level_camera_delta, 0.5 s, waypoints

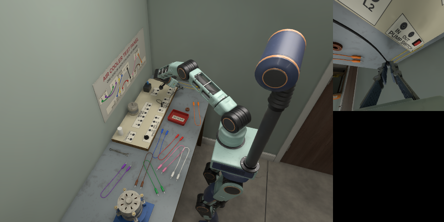R 91 1151 1362, 57 72 39, -58 1 82, 12. Base. Camera 1245, -1 72 69, 100 2 0

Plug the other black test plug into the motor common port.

R451471455483527530488 B500500500
